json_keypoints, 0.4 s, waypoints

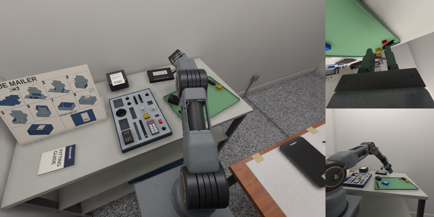R 626 -296 90, -7 -58 -81, 95 -29 13, 29. Base. Head -21 50. Camera 11 139 672, 60 -23 -77, -36 -93 0
{"arm": {"points": [634.7, -226.2, 188.0, 603.1, -288.5, 87.4, 649.9, -302.7, 93.5]}, "base": [0.0, 0.0, 0.000], "head": [-0.372, 0.878]}

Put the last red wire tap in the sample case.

{"arm": {"points": [626.8, -330.7, 164.9, 593.4, -409.3, 77.1, 642.4, -414.7, 77.1]}, "base": [0.1, 0.0, 0.000]}
